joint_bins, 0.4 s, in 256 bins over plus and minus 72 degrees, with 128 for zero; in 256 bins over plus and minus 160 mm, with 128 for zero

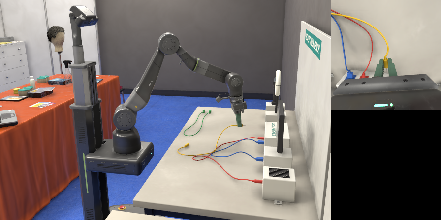R joints -17 39 74 0 59 4, 632 106 886, 13 3 -99, -23 97 0, 11. Torso joints 350. Base. Camera 712 -1619 1472, -25 93 -28, 97 25 -3

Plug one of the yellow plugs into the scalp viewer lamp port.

126 144 108 125 133 153 1 128 128 128 128
